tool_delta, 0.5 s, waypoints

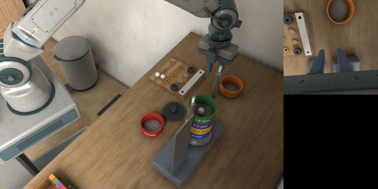R 207 671 604, 5 100 -4, 76 -6 -64, 25. Base. Camera 822, -4 79 61, 100 5 0

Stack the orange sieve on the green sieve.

R584502570507500500500 B500500500
